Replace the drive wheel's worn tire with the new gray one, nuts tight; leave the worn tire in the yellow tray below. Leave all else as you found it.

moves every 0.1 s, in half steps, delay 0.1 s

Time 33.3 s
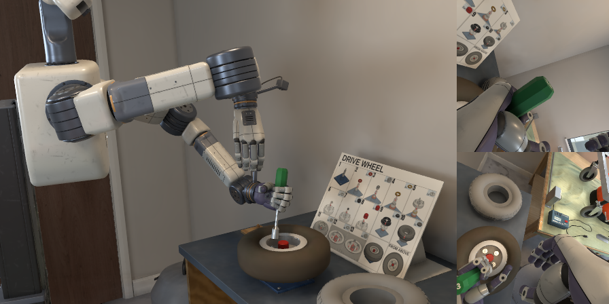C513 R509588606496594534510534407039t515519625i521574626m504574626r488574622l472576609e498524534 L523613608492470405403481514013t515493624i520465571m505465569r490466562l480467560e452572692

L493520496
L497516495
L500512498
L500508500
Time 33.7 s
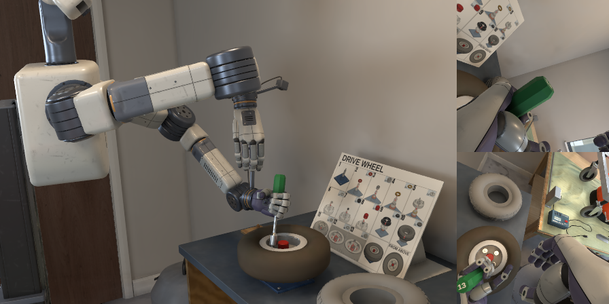C513 R509588606496594534510534407039t515519625i521574626m504574626r488574622l472576609e498524534 L523616608494469405403481513013t515493624i520465571m505465569r490466562l480467560e452575691

L498506500
L499502498
L497500495
L497500495
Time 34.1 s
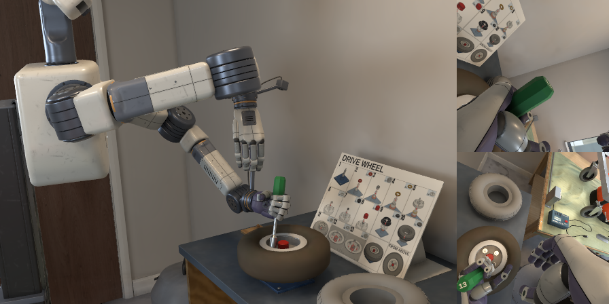C513 R509588606496594534511534407039t515519625i521574626m504574626r488574622l472576609e498524534 L522617607494469405403481513013t515493624i520464571m505465569r490466562l480467560e452576691

L496500493502500500500
L491502485509500496500
L486504476519500490500
L483506471524500486500
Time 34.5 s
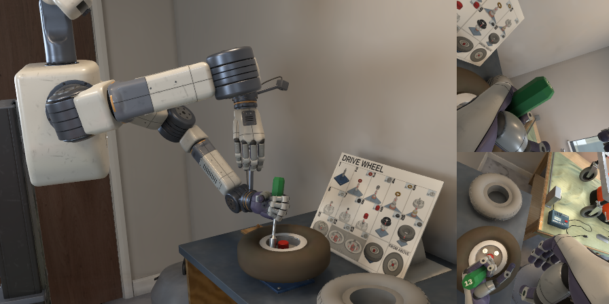C513 R509588606496594534510534407039t515519625i521574626m504574626r488574622l472576609e498524534 L521618605493475403402483512013t515493624i520464571m505465569r490466562l480467560e452575691

R500500500 L481508470525500484500
R513518507 L481510470524500486500
R530540518 L483512471524500486500
R543556525500500502500 L489512479519500488500
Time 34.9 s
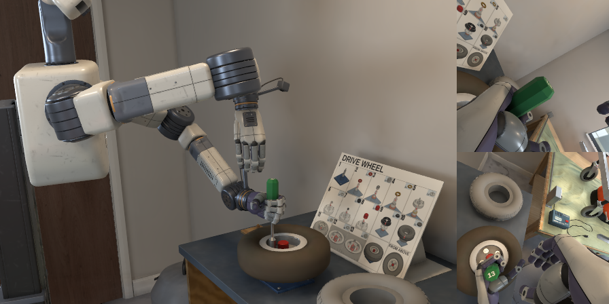C513 R511591607496594534510534407039t515519625i521574626m504574626r488574622l472576609e498526536 L517620599491493401401492510013t515493624i520464571m505465569r490466562l480467560e451574693

R546560528 L493508486514498493500
R534558521 L506504493507480498500e478526513
R516556510e502524517 L516500496502458499500e448566516
R503548503 L519500499500446498500e426596508
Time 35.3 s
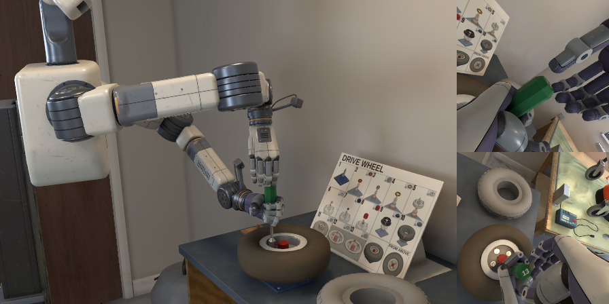C513 R518604611495594534510534406039t515519625i521574626m504574626r488574622l472576609e500533542 L519621596504500400400495496013t515493624i520464571m505465569r490466562l480467560e446580695

R500538500 L518498503498446500500l501499499e424602491
R500526500 L520498503498446500500m500497495l500498499e435594473
R500512498 L523498506500442500500e455574459
L523500508500440500500
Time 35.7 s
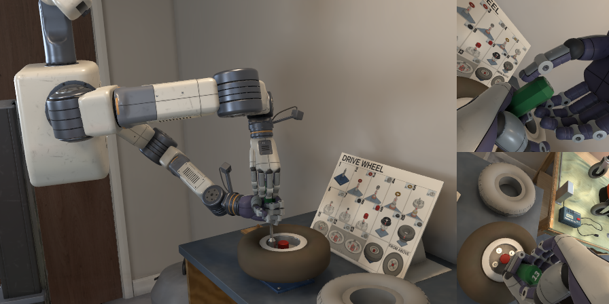C513 R519609612496594534510534407039t515519625i521574626m504574626r488574622l472576609e500535543 L524621598541499409409495460013t515493624i520464571m505465569r490466562l479465559e433598691

L522500510500438500500m500497495l500499499
R498500500 L516502508500450500500r501496496
L509502504502472500500
hold
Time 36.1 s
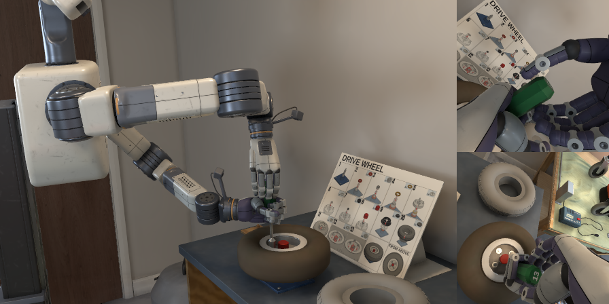C513 R518609611496594534510534407039t515519625i521574626m504574626r488574622l472576609e500535543 L528621600567500426426495433013t515493624i520464571m505465569r491466562l479464558e431605682

hold
hold
R500500500500498500500t500506500i500494500m500494500r500495500l500495500 L504500501501498502500
L508502500505500505500
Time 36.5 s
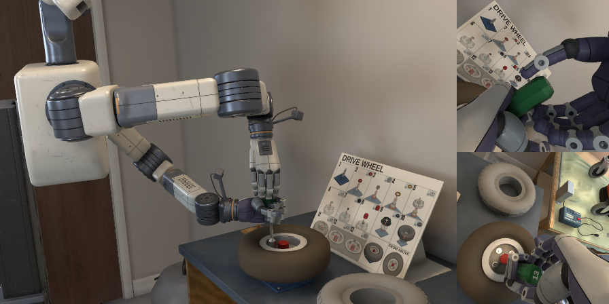C513 R518609611496594534511534407037t515521625i521573626m504572626r488573622l472575609e500535543 L528621600568501427427495432013t515493624i520464571m505465569r491466562l479464558e432605682

Rt500505500i500494500m500494500r500495500l500495500 L508502500
Rt500505500i500499500m500496500r500495500l500495500
Rt501511497i500492498m500497498r500494500l500493500 Lm500496496r499496497
Rt503525492i499485496m500494497r500495500 Lm500496497l500499499
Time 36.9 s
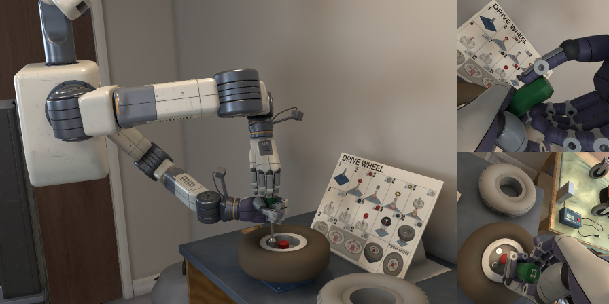C513 R518609611495594534511534407026t515527624i521570626m504566625r488566622l472568609e500535542 L529622600568503427427494432013t515493624i520464571m506465569r491466561l479464558e432604682

Rt503527490i499482495m500493497 Ll499498499
Rt502518494i499485496m500496499 Li500502505m500501505r500502505l501501505
Rt502519493i499484495m500495498 Lm500500509r500499511l501500508
Rt503520493 Li500501506m500498511r500498511l501499508
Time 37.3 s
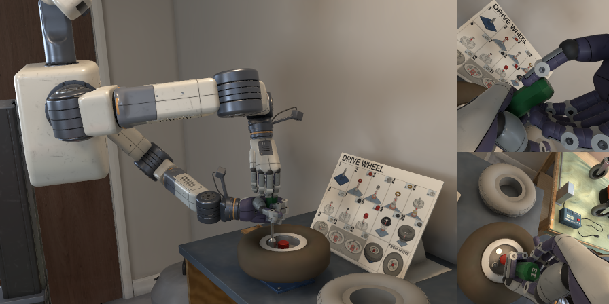C513 R518609611496594533511534406023t514529624i522570626m504566625r488563622l472565609e500535543 L529622600568504427427495432012t515493624i520466575m506466574r490467567l479464562e432604682

Ri499483495 Li500501506m500497511r500497512l501501505
Li500502505m500502506r500498510l502502503
L500500498500500500500i500502504m500504501r501502505l502503502
Lm500503498r501505502l502502503
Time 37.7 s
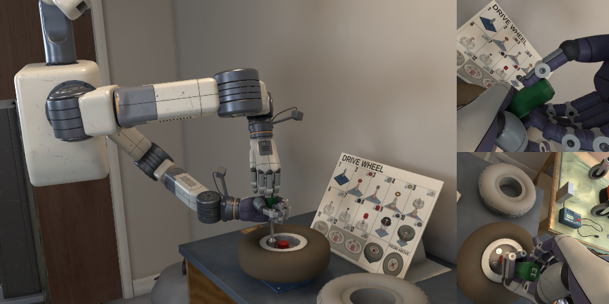C513 R518609611495594533511534406023t515529624i522570626m504565624r488563622l472565609e500535543 L529622600568504427427495432011t515493624i520468582m506466584r490465580l481466568e432604682

Lr501505499l501502503
Li499500500r500503498l501501503
hold
Rt502519494i498484496 Lr500500498
hold
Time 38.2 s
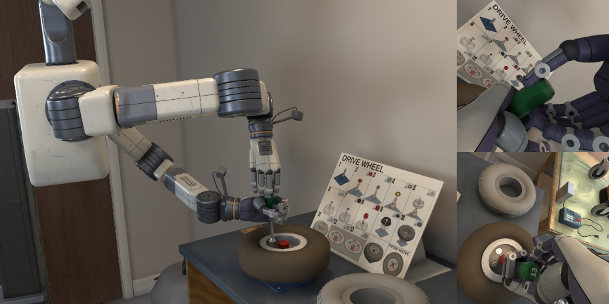C513 R518609611495594533511534406023t515529624i522570626m504565624r488563622l472565609e500535543 L529622600568504427427495432010t515493624i519468583m506467582r491470579l482467571e432604682

hold
hold
R501500502502496500500 L499504504
R501500502502488500500t502517495m501496499 L496508507500502500500
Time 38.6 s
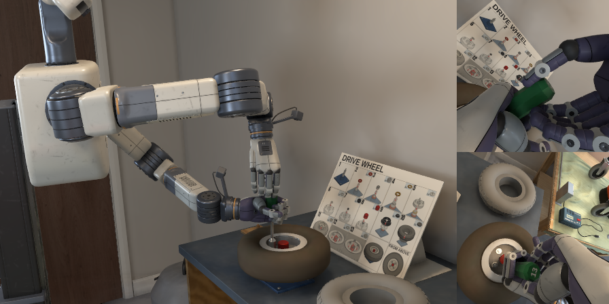C513 R518609611495594533511534407023t515529624i521570626m503565624r488563622l472565609e500535543 L529622600568504427427495432010t515493624i519468583m506467582r491469579l482467571e432604682

R502500500502470500500t501514496i500486496m501497499 L493508504500514500500
R502500500502450500500t501511497i500488497m501498500 L492502498500526500500
R503500503502420499500 L491498496500534500500e507472537
R505500503502396499500 L489500493500536500500e508474533
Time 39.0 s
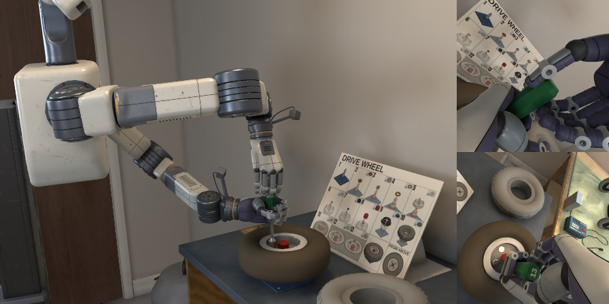C513 R518609612487594532535534413024t515528624i522570625m504565625r488563622l472565609e500535540 L527623600559503419419495441010t515493624i519468583m506467582r491469579l482468571e432601687

R505500503500382500500e498486468 L493502496500524500500
R503500505500378500500 L496502499
R500500506502378500500t501513496e497492464
R500500506502378500500t500512496
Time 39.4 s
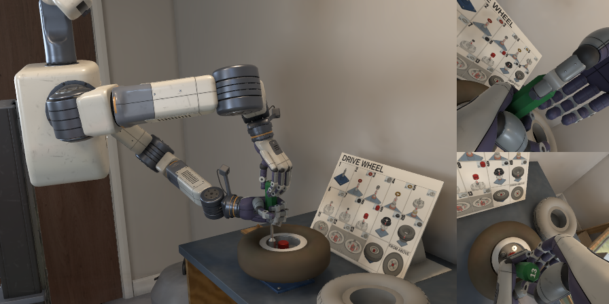C513 R519609612468594512587534465024t515528624i522570625m504565625r488563622l472565609e499533534 L526623599547504412412495453010t515493624i519468583m506467582r491469579l482467571e433599690

R499500506502378500500
R496500507502378500500t501514496i499488497e497510470
R497500505500378500500t501516496i499488497e498510477
R495500505500378500500t502520494i499486496m500497499
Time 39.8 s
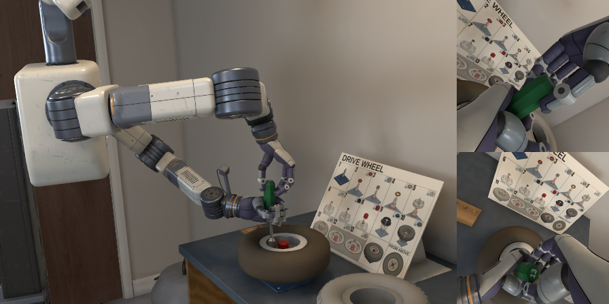C513 R519609612469594485584534542024t515528624i522569625m504565625r488563622l472565609e499534529 L526623599547504412412495453010t515493624i519468583m506467582r491469579l482467571e433599690

R493500502500378500500t502518495
R494500500500382500500t501517495e500522498
R494500500500384502500t501515495i499487497m501498499
R494500499500380502500t501514496i499488497
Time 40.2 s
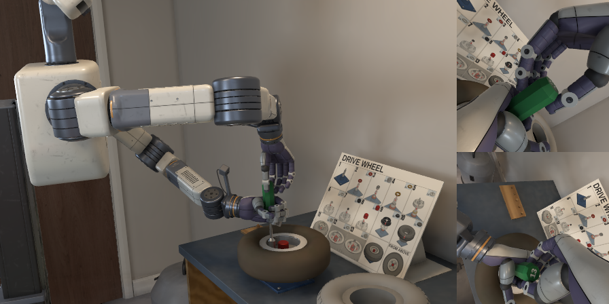C513 R518609612491594467525534591024t515528624i522569625m504565625r488563622l472565609e499539528 L526623599547504412412495453010t515493624i519468583m506467582r491469579l482467571e433599690

R494500499500378500500e504524524
R495500497500376500500t501515496
R495500495500378500500 Lt503500499
R495500495500378500500e502510533
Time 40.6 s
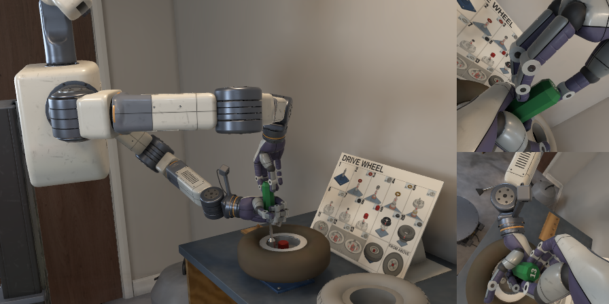C513 R518609612518594472449534579024t515528624i522569625m504565624r488563622l472565609e499544533 L526623599547503412412495453010t515493624i519468583m506467582r491469579l482467571e433600690

R498500493500378500500 Lt496500499
R498500493500376498500 Lt492499500
R500500494500378498500t502516495i499487497e502496533 Lt492499500m500499500
R501500494499378498500t502515496
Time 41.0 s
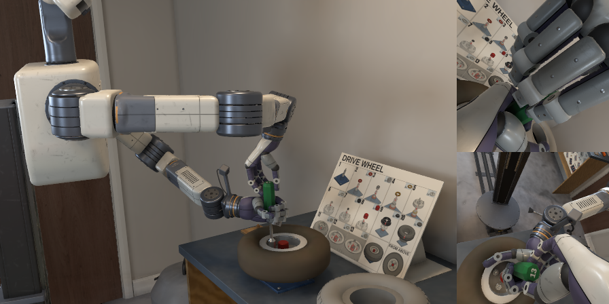C513 R518609612533594496407533514024t515528624i522569625m504565624r488563622l472565609e500545539 L526623599547503412412495453010t511493623i519468583m506467582r491469579l482468571e433599690

R503500495498378500500t502516495 Lt498500500
R505500495500378500500t502519494i499485496m500496499e500486516
R505500495500378500500t502515496i499487497m500498500 Lm500501500
R505500497500384498500
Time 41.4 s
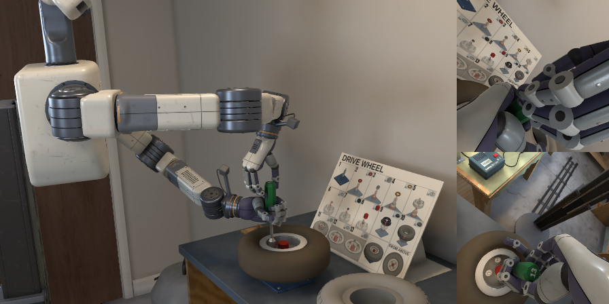C513 R518609611525594523428534439024t515528624i522570626m504565624r488563622l472565609e500542543 L526623599547503412412495453010t508492623i519468583m506466582r491469579l482468571e433600690

R504500499500422498500t502515495m500497499
R502500500500466500500
Rt501513496i499488497m500498499
hold
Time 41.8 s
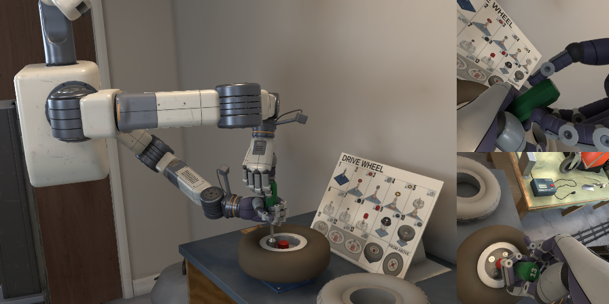C513 R518609611513594531463534414024t515528624i522570626m504565625r488563622l472565609e500542543 L526623599547503412412495453010t508492623i519468583m506467583r491469579l482467571e433600690

hold
Rt502515496i499487497
Rt501512497i499489498
R500500500500502498500t500505499i500496499m500499500
R500500500500506498500t500499500i500501500m500501500r500501500l500501500
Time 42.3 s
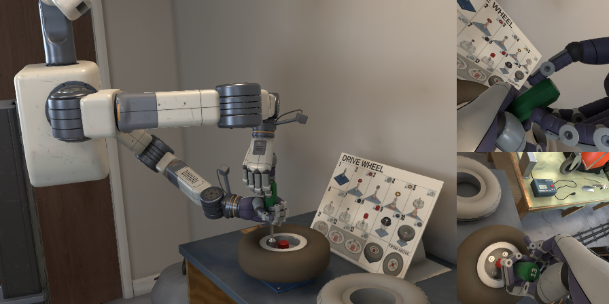C513 R518609611513594531462534414025t515528624i521570626m504565625r488563622l472565609e500542543 L526623599547504412412495453010t508492623i519468583m506467583r491469579l482468571e433600690

R500500502500526500500t500497500i500503500m500503500r500503500l500503500e500496500
R498500501502550500500t500495500i500505500m500505500r500506500l500506500
R497500503500580500500t501493500i500505500m500507500r500511500l500511500
R495500503500604500500i500501499e500514494
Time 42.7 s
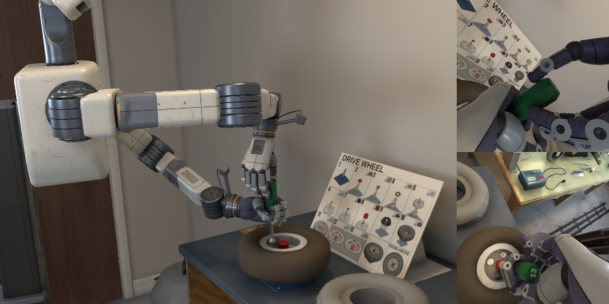C513 R518609612523594525437534431035t515523624i522575626m504570625r488569622l472571609e500542544 L526623599547503412412495453010t508492623i519468583m506467583r491469579l482467571e433600690

R497500505500616500500i500499500m500503501r500505500l500505500
R497500505500622500500e499506479
R499502504500622500500
R501498504500624500500e500502469
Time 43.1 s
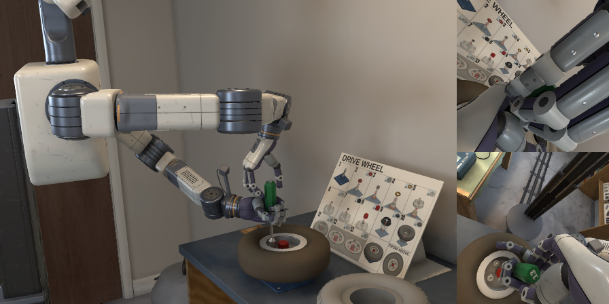C513 R518609612534594500406534499039t515519624i522574626m504574626r488574622l472576609e500544541 L526623599547503412412495453010t508492623i519468583m506467583r491469579l482467571e433599690

R500500506500622500500
R503500505500622500500e498492460
R503500505500624500500
R505498503500622500500e497480462
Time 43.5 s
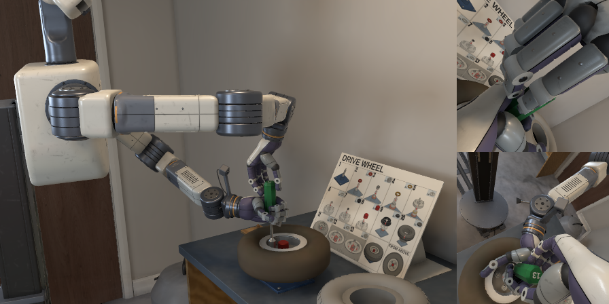C513 R518609612523594474438535571039t515519624i522574626m504574626r488574622l472576609e500543534 L526623599547504412412495453010t508492623i519468583m506467583r491469579l482467571e433600690

R505500503502620500500
R506500501500622500500
R504500499500620500500e497474479
R504498499500618500500
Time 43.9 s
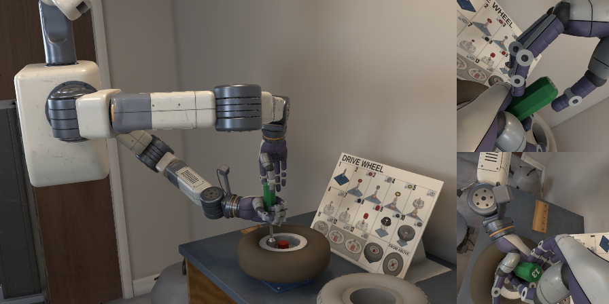C513 R518609612496594466511535593039t515519624i522574626m504574626r488574622l472576609e499539528 L526623599547504412412495453010t508492623i519468583m506467583r491469579l482467571e433599690

R504500499500616500500e498470493
R504502499500616500500
R505500497500618500500e499476510
R505498497500622500500
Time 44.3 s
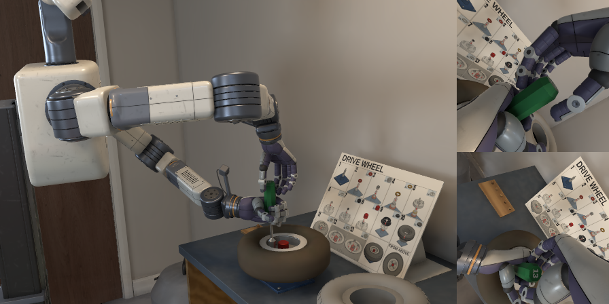C513 R518609612472594479575535556039t515519624i522574626m504574626r488574622l472576609e499534528 L526623599547504412412495453010t508492623i519468583m506467583r491469579l482468571e433600690

R503500495500622500500
R501500494500622500500e503490530
R500500494500622500500
R499500496500624500500
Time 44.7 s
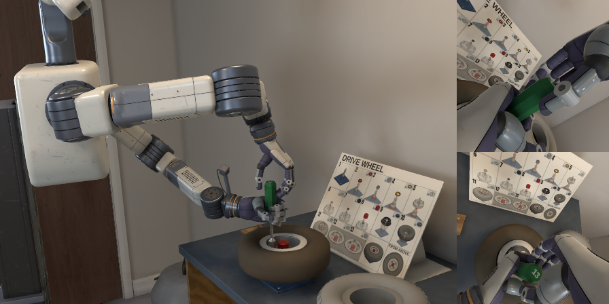C513 R519609612466594508592535481039t515519624i522574626m504574626r488574622l472576609e499532533 L526623599547504412412495453010t508492623i519468583m506467583r491469579l482467571e433599690

R497500495500622500500e503502538
R497500495498622501500
R495500497498622501500
R494502499500620500500e501514527
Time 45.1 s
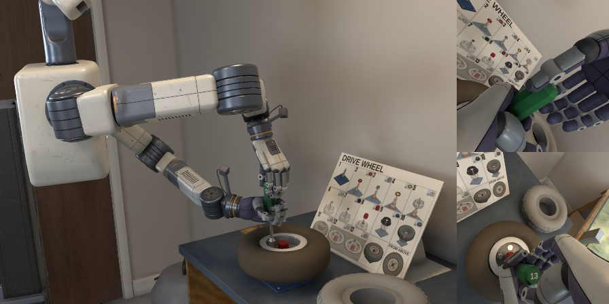C513 R518609612483594530546535418039t515519624i522574626m504574626r488574622l472576609e500534540 L526623599547503412412495453010t508492623i519468583m506467583r491469579l482467571e433600690

R496500499500588500500
R499500498500544500500
R500500498
hold
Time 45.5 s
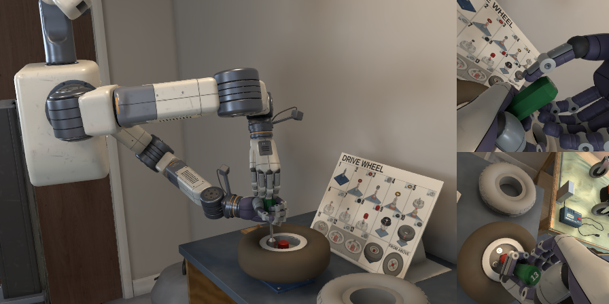C513 R518609611496594534510535407039t515519624i522574626m504574626r488574622l472576609e500535542 L526623599547503412412495453010t508492623i519468583m506467583r491469579l482468571e433599690

hold
hold
R500500500500496500500t500504501i499494500m500494500r500495500l500495500
R500500500500488500500
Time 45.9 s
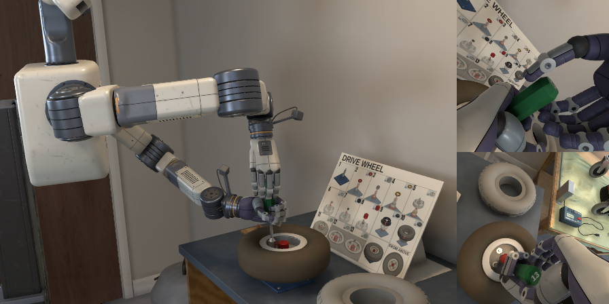C513 R518609612496594534511535407037t515520624i521573626m504572626r488573622l472575609e500535542 L526623599547503412412495453010t508492623i519468583m506467583r491469579l482467571e433599690

R502500500500472500500t500505500i500493499m500494499r500494500l500495500
R504500501500450500500t500506500i500495500m500496500r500495500l500495500
R506500501500420500500t500509498i500495499m500498499r500493500l500493500e499488481
R503500503500394500500t502526492i499486496m501494498
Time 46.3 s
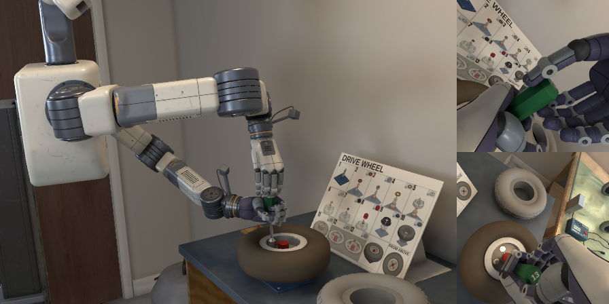C513 R519609612484594531541535416028t516524625i521568626m504567625r488565622l472568609e500534540 L526623599547503412412495453010t508492623i519468583m506467583r491469579l482467571e433599690

R503500505500382500500t504540483i499478492m501490496e498488468
R503500505500378500500t503534486i499480493
R502500507502376500500t501525492i500483495m500491497e497494464
R500500508502378500500t501523492i500483495
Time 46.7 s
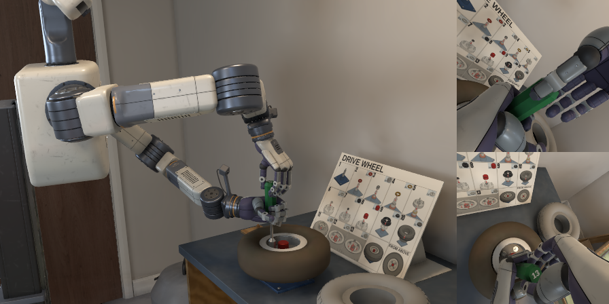C513 R519609612467594509590534474026t516527624i521569626m504567625r488562622l472565609e499532534 L526623599547504412412495453010t508492623i519468583m506467583r491469579l482467571e433600690

R496500507502378500500t501522492i499484495
R494500507501378502500t501521493i499486496m501492497e497508470
R495502505501378502500t500517495i499487497m501493498e498510477
R495500505501380502500t500516495
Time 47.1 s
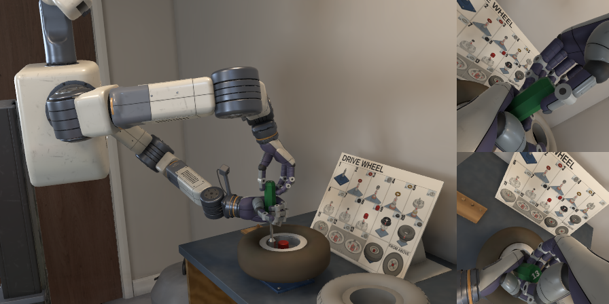C513 R519609612471594481579534550026t516527624i521569626m503567625r488562622l472565609e499533529 L526623599547504412412495453010t508492623i519468583m506467583r491469579l482467571e433600690

R493500502501380502500m501494498
R494500500500382502500t500515496i500488497e501526496
R494500500500380500500t500517495i500487496
R492500500500380500500t500521493i499485495m501493497e504526516
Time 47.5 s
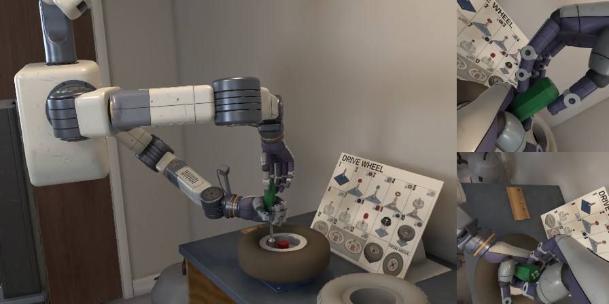C513 R518609612494594467516534593026t516526624i522568626m504567625r488562622l472565609e499539528 L526623599547503412412495453010t508492623i519468583m506467583r491469579l482467571e433599690

R492500498500378500500t500515496i499489497m500495498e504522524
R495500497500376500500t500517495i499489497m500494498e503518528
R497500495500378500500t501519495i499487497
R495500495498376500500t501519494
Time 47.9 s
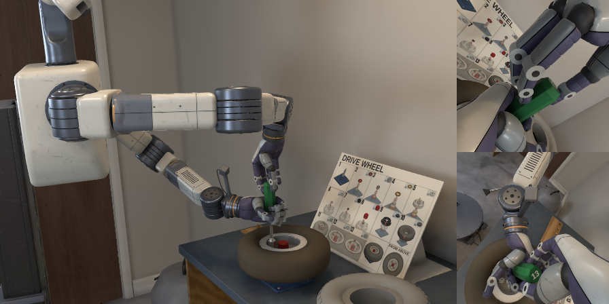C513 R518609612521594474442533574026t516526624i521568625m503567625r488562622l472565609e499543533 L526623599547503412412495453010t508492623i519468583m506467583r491469579l482467571e433600690

R498500493498376500500e502506540
R498500493498376500500
R501500494500378498500t501521493i499485495m501492497
R503500495500378498500t501523492i499483495e501494529
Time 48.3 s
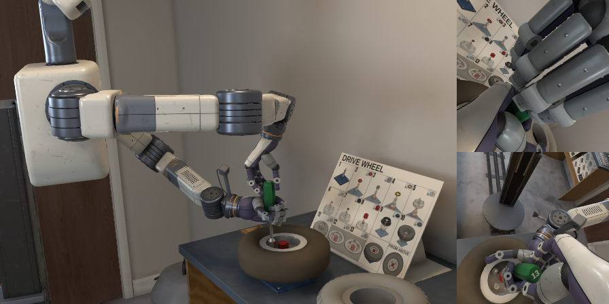C513 R518609612534594499406534504026t516527624i521568626m503567625r488562622l472565609e500545540 L526623599547503412412495453010t508492623i519468583m506467583r491469579l482468571e433599690

R503500495500380498500t501526491i499482495m501491497
R505500495499378498500t501527491e500484523
R505500495500378498500i500482494
R507500498500382498500t501525492
